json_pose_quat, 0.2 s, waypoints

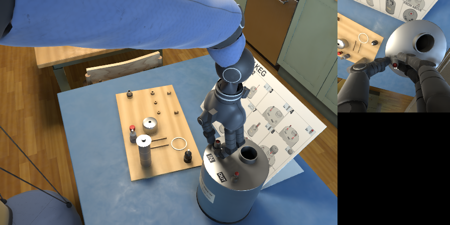R 867 -246 244, 0 0 -100, 47 -88 0, 16, tips 0 -19 176, 15 18 178, -15 20 178. Base. Camera 651 -658 845, 13 67 -73, 98 -19 0
{"arm": {"position": [0.867, -0.246, 0.244], "rotation": [0.002, -0.971, -0.241, 0.001], "gripper": 0.016, "thumb": [0.000, -0.019, 0.176], "index": [0.015, 0.018, 0.178], "middle": [-0.015, 0.020, 0.178]}, "base": [0.000, 0.000, 0.000]}

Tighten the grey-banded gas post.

{"arm": {"position": [0.870, -0.246, 0.244], "rotation": [0.003, -1.000, -0.012, 0.001], "gripper": 0.001, "thumb": [0.000, -0.012, 0.173], "index": [0.015, 0.012, 0.176], "middle": [-0.015, 0.014, 0.176]}}
